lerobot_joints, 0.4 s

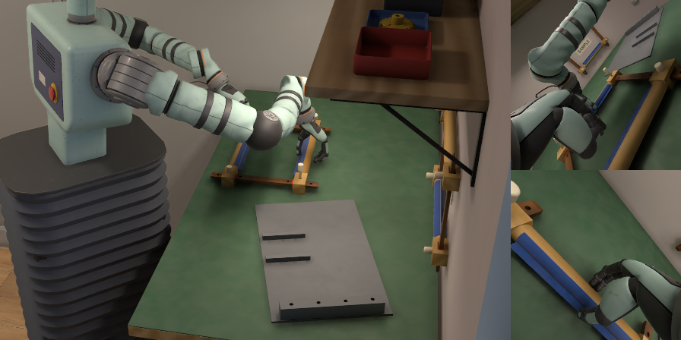R joints 58 39 -57 80 77 -104 123, 554 -189 23, -23 20 -95, 72 -63 -30, 36, tips 12 15 104, 20 64 105, 6 64 105. L joints 57 39 -67 111 53 -49 40, 428 -44 88, 12 -23 -97, -45 86 -26, 0, tips 18 -37 68, 15 -39 104, 5 -37 63. Torso joints 262. Base. Camera -465 -1657 1084, 43 73 -53, 86 -51 -1
{"right_j1.pos": 58.4, "right_j2.pos": 39.1, "right_j3.pos": -56.6, "right_j4.pos": 80.2, "right_j5.pos": 77.4, "right_j6.pos": -103.6, "right_j7.pos": 122.5, "right_grip.pos": 45, "right_thumb_x.pos": 12.3, "right_thumb_y.pos": 14.9, "right_thumb_z.pos": 104.3, "right_index_x.pos": 20.5, "right_index_y.pos": 63.8, "right_index_z.pos": 105.2, "right_middle_x.pos": 5.6, "right_middle_y.pos": 63.9, "right_middle_z.pos": 104.9, "left_j1.pos": 57.5, "left_j2.pos": 38.5, "left_j3.pos": -67.0, "left_j4.pos": 111.4, "left_j5.pos": 53.4, "left_j6.pos": -49.0, "left_j7.pos": 39.5, "left_grip.pos": 0, "left_thumb_x.pos": 18.1, "left_thumb_y.pos": -36.7, "left_thumb_z.pos": 67.8, "left_index_x.pos": 14.8, "left_index_y.pos": -39.1, "left_index_z.pos": 104.0, "left_middle_x.pos": 5.2, "left_middle_y.pos": -36.7, "left_middle_z.pos": 62.7, "t1.pos": 262.1, "forward.pos": 0.0, "left.pos": 0.0, "turn_left.pos": 0.0}

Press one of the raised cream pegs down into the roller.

{"right_j1.pos": 52.1, "right_j2.pos": 49.1, "right_j3.pos": -55.3, "right_j4.pos": 93.2, "right_j5.pos": 78.1, "right_j6.pos": -103.5, "right_j7.pos": 124.7, "right_grip.pos": 45, "right_thumb_x.pos": 12.4, "right_thumb_y.pos": 14.3, "right_thumb_z.pos": 104.3, "right_index_x.pos": 20.5, "right_index_y.pos": 63.6, "right_index_z.pos": 105.2, "right_middle_x.pos": 5.6, "right_middle_y.pos": 64.4, "right_middle_z.pos": 105.4, "left_j1.pos": 57.4, "left_j2.pos": 38.5, "left_j3.pos": -67.0, "left_j4.pos": 111.3, "left_j5.pos": 53.3, "left_j6.pos": -48.9, "left_j7.pos": 39.5, "left_grip.pos": 0, "left_thumb_x.pos": 18.4, "left_thumb_y.pos": -37.7, "left_thumb_z.pos": 68.3, "left_index_x.pos": 14.4, "left_index_y.pos": -40.2, "left_index_z.pos": 105.6, "left_middle_x.pos": 5.1, "left_middle_y.pos": -36.4, "left_middle_z.pos": 62.9, "t1.pos": 262.1, "forward.pos": 0.1, "left.pos": 0.0, "turn_left.pos": 0.0}
